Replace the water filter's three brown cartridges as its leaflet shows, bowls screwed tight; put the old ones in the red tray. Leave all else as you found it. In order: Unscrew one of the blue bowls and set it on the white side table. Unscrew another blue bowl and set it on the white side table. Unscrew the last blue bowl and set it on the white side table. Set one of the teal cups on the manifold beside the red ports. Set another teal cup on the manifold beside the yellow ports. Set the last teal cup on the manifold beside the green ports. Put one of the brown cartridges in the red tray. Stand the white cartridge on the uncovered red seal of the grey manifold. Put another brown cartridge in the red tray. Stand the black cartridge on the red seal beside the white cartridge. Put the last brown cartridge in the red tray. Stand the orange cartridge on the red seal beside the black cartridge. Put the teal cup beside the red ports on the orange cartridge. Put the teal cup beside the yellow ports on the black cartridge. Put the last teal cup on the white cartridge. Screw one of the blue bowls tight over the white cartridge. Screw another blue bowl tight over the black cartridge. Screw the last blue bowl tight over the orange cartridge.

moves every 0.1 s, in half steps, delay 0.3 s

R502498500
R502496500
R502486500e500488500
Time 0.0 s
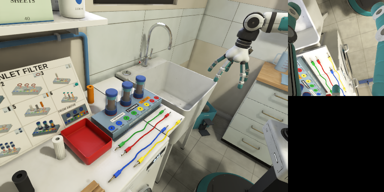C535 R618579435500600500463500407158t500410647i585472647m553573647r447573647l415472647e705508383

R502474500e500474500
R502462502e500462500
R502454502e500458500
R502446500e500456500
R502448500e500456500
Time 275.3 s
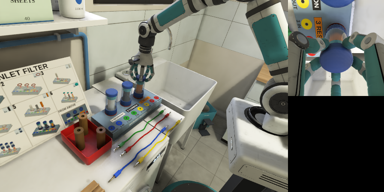C535 R514605452500600500503500600048t500469645i530490645m520525646r481526645l470490646e580487397

R502496500500606500500t500522488i469511481m478474481r521474482l532510481
R502496500500608500500t500508497i488504496m492490496r508490496l512504496
R504496501500608500500t500499500i500500501m500500501r500499500l500500501
R504496499500608502500i501500500m500501500r499500500l500499500
R502498498500604502500m500500499l500500499
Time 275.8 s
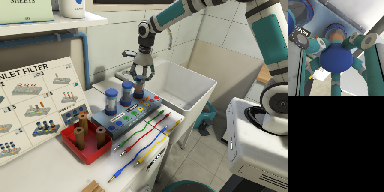C535 R514605452500600500585499552048t500469645i530490645m520526646r480526645l470490646e580487397

R502500500500572500500t500500499i500500499m500500499r500500499
R502498500500530500500t500498499i502500499m501502499r499502499l499499499
R502498498t500493500i507498500m504506500r496505500l493497500
R502498498500500500500t500491501i509498500m505508500r495508500l491496500
Rt500494501i507498501m503506501r497505501l493498500
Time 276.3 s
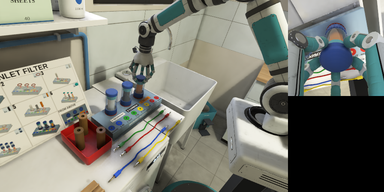C535 R514605452500600500590500457053t500466646i532489646m521527646r479528646l467490646e580487397

R502498500500496500500
R502498500500464500500
R502498498500422500500
R502498498500400500500
R502498498500394500500l501500500
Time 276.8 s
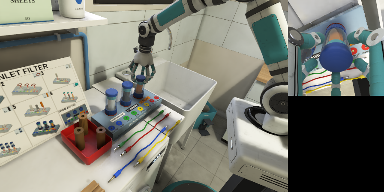C535 R514605452500600500589500455070t500458646i541487647m525535647r475535646l459487646e580487397

R502498500500392500500
R502498500500392502500
R502498500500394502500
R502498498500394500500
R502498498500394500500
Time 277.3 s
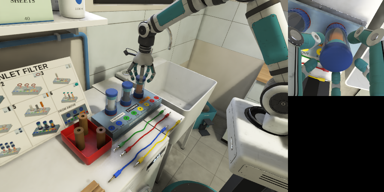C535 R514605452501600500592499539070t500457646i541487647m525535647r475535647l459487646e580487397

R502498500500392500500
R502498500500392500500
R502500500500394500500
R502500498500394500500
R502498498500392500500
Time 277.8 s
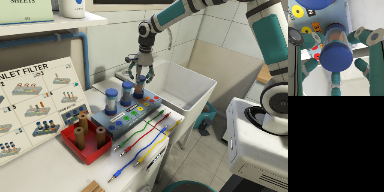C535 R514605452500600500518500598070t500457646i541487647m525535647r475535647l459487646e580487397

R502496500500392500500
R502498500500394500500
R502500500500394500500
R502498498500394500500
R502498498500392500500
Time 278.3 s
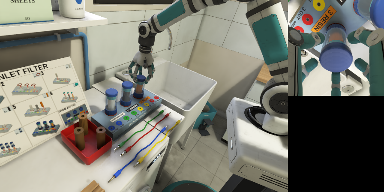C535 R514605452500600500427500569070t500457646i541487647m525535647r475535647l459487646e580487397

R502498498500392500500
R502498500500394500500
R502498500500394500500
R502498500500392500500
R502498498500392500500
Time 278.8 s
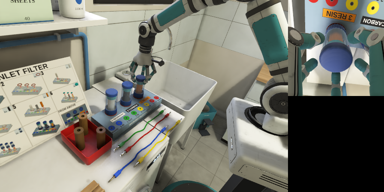C535 R514605452500600500403500477070t500457646i541487647m525535647r475535647l459487646e580487397

R502498498500394500500
R502498498500394500500
R502498500500394500500
R502498500500392500500t500503500i496501500m498497500r502497500l502501500
R502498500500392500500t500506500i493502500m496494500r504495500l506502500
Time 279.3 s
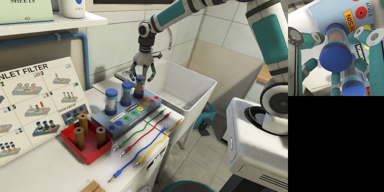C535 R514605452500600500466500406070t500457646i541487647m525535647r475535647l459487646e580487397

R502498498500414502500t500509500i490503500m494492500r506492500l509503500
R502498498500456502500t500510500i493502500m494491500r506492500l510503500
R502498500500486500500t500507498i489503496m494491496r506491497l509503497
Rt500517492i475508488m485480488r515480488l523508489
Rt500527485i463512476m478469476r523469476l536512477
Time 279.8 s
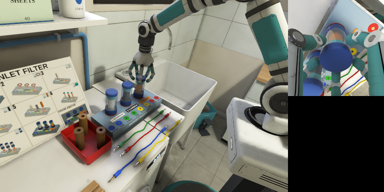C535 R514605452500600500555500417058t500463646i535489647m522531647r478530647l464488646e580487397

R502496500500522500500t500530483i460513473m476466473r525467473l538513474
R502496498500562500500
R502494498500592500500t500528484l537511476
R502494498500604500500r523467474
R502494500500606500500i462514474
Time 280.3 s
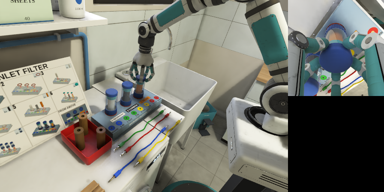C535 R514606452501600500556500417048t500468645i530490645m518526645r481526645l469490645e580488397

R502494500500606500500
R502494498502606500500
R502494498502606500500
R502494500500606500500
R502494500500606500500
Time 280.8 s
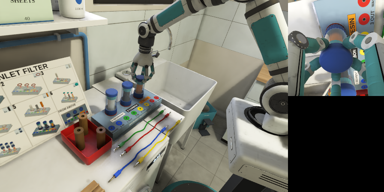C535 R514606452501600499468500405048t500468645i530490645m518526645r481526645l470490645e580488397

R502494500502604500500
R502494500502604500500
R502494500500606500500
R502494500500606500500
R502494500500606500500
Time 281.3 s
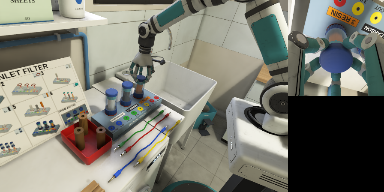C535 R514606452500600500404500473048t500468645i530490645m518526645r481526645l470490645e580487397

R502494500500606500500i462515474m478466474
R502494500500606500500
R502494500500606498500
R502494500500606498500
R502494500500604500500
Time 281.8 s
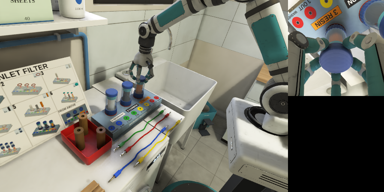C535 R514606452500600499424500565048t500468645i530490645m519526645r481526645l470490645e580488397

R502494500502604500500
R502494500500594500500
R502494500500572500500
R502494500500554500500
R502494500500548500500
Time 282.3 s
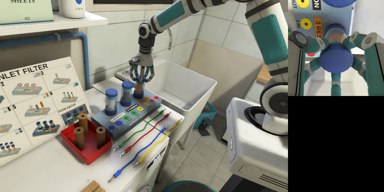C535 R514606452500600500511500599048t500468645i530490645m519526645r481526645l470490645e580487397

R502494500500546500500
R502494500500546500500
R502494500498546500500
R502494500498546500500i462518473m475468474r521466474l537508476
R502494502500542498500i463520473m473469474r518464474l538505476
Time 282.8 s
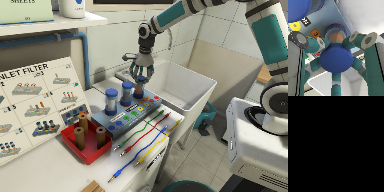C535 R514606452500600500561500579048t500468645i530489645m520526645r482526645l470491645e580487397

R502494500500530498500i464523474m471472475l539500477
R502494500500522500500i464523473m469473475r514462475l539499476
R502498500500500500500i464524473m468474475r513461475l539497476
hold
Ri465525473m467474475r512461475l540496476
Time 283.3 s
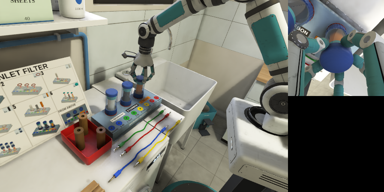C535 R514606452500600500584500554048t500468645i529486645m524522645r487529645l469496644e580488397

hold
hold
Rt500527485i464523474m469474475r514462475
Rt500514494i481510491m485486491r509482491l521501491
Rt500499500i499500500m500499500r501500500l501500500
Ri500501500m500501500r499500500l500499500
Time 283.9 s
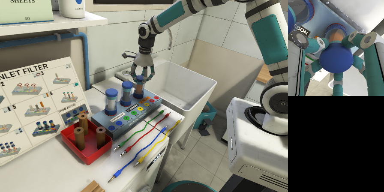C535 R514606452500600500583500556047t500468645i530487645m522523645r486528645l469494645e580488397

Ri500502500m499501500r499500500l500499500
Rt500500499i500502500m499501500r499499500l500499500
Rt500499500i501501500m499501500r499500500l500498500
Rt500495500i506500500m502506500r495503500l496496500
Rt500491501i510500500m502510500r491506500l493493500
Ri509501500m502509501r491504501l493494501
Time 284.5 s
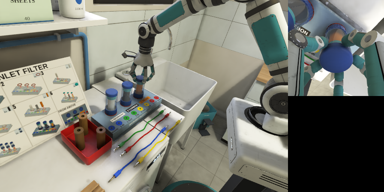C535 R514606452500600500584500555053t500466645i531485646m525524646r485531646l466495645e580488397

Rt500496501m500506501
Ri502501501l498498501
Rr499500500
hold
hold
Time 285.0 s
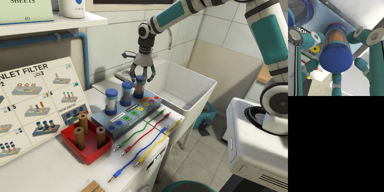C535 R514606452500600500584500554069t500457646i541486646m526534646r476535646l459488646e579488397

R502474498t500497500i503499500m502503500r497503500l497499500
R507452493t500495500i504498500m503504500r497504500l496498500
R527438477
R549442459
R567454442
R576470434l499500500
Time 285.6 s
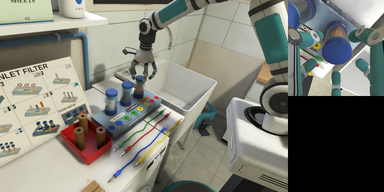C535 R515600451500600500584500554077t500453647i544486647m527537647r473538647l456486647e581486395

R581480432
R578482434
R567484442
R551488457
R529494477
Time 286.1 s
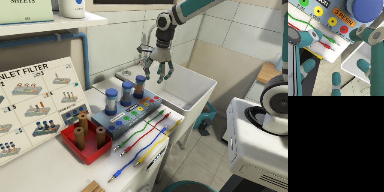C535 R534591435500600501584500554080t500452647i545485647m528539647r472539646l455485647e598473382

hold
hold
hold
hold
hold
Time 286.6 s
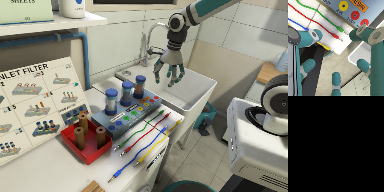C535 R543589427500600500584500554080t500452647i545485647m528539647r472539646l455485647e607469373

hold
hold
hold
hold
hold
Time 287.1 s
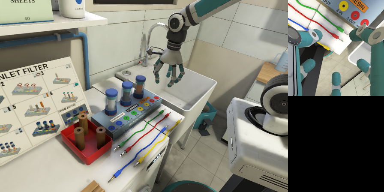C535 R542589427500600500584500554080t500452647i545485647m528539647r472539646l455485647e607469373

hold
hold
hold
hold
hold
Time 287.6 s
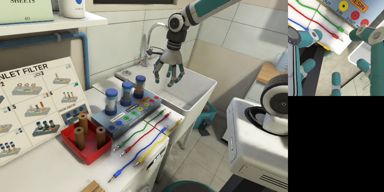C535 R542589427500600500584500554080t500452647i545485647m528539647r472539646l455485647e607469373

done
